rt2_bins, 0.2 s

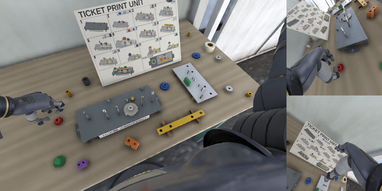R 511 -250 1210, 0 0 -100, 100 0 0, 96, tips 15 -12 123, 21 106 124, 4 106 125, -13 107 122, -28 104 102. L 451 181 896, 0 -1 -100, -35 94 -1, 10, tips 17 -29 106, 18 -65 108, 6 -43 74, -10 -40 66, -21 -39 59. Base. Head -25 57. Camera 125 -29 1368, 49 -23 -84, -42 -91 0

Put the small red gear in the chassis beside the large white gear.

0 128 128 128 128 128 128 0 128 128 128 128 128 128 128 128 128 128 128 128 128 128 128 128 131 113 129 128 126 228 128 128 128 128 128 128 128 128 128 128 128 128 128 128 128 128 128 128 128 128
